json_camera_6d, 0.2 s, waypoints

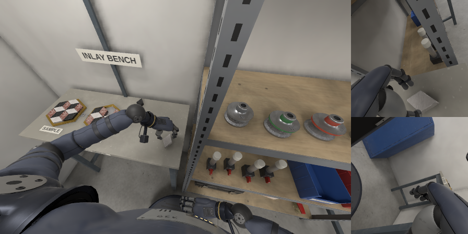R 87 416 606, -27 23 94, -96 2 -28, 96, tips 15 -12 123, 21 106 124, 4 106 125, -13 107 122, -28 104 102. L -42 99 638, 2 61 79, -98 18 -12, 49, tips 15 -14 125, 24 -78 126, 7 -79 126, -10 -40 66, -22 -39 60. Base. Camera 1441, 0 -62 -79
{"right": {"position": [0.087, 0.416, 0.606], "rotation": [0.088, 0.972, -0.217, -0.960, 0.025, -0.279], "gripper": 0.096, "thumb": [0.015, -0.012, 0.123], "index": [0.021, 0.106, 0.124], "middle": [0.004, 0.106, 0.125], "ring": [-0.013, 0.107, 0.122], "little": [-0.028, 0.104, 0.102]}, "left": {"position": [-0.042, 0.099, 0.638], "rotation": [0.218, 0.770, -0.599, -0.976, 0.183, -0.120], "gripper": 0.049, "thumb": [0.015, -0.014, 0.125], "index": [0.024, -0.078, 0.126], "middle": [0.007, -0.079, 0.126], "ring": [-0.010, -0.040, 0.066], "little": [-0.022, -0.039, 0.060]}, "base": [0.000, 0.000, 0.000]}

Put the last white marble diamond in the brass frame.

{"right": {"position": [0.087, 0.416, 0.606], "rotation": [0.088, 0.972, -0.216, -0.960, 0.025, -0.279], "gripper": 0.096, "thumb": [0.015, -0.012, 0.123], "index": [0.021, 0.106, 0.124], "middle": [0.004, 0.106, 0.125], "ring": [-0.013, 0.107, 0.122], "little": [-0.028, 0.104, 0.102]}, "left": {"position": [-0.042, 0.102, 0.642], "rotation": [0.219, 0.768, -0.602, -0.976, 0.183, -0.121], "gripper": 0.050, "thumb": [0.015, -0.014, 0.125], "index": [0.024, -0.078, 0.126], "middle": [0.007, -0.079, 0.126], "ring": [-0.010, -0.040, 0.065], "little": [-0.021, -0.039, 0.060]}, "base": [0.000, 0.000, 0.000]}
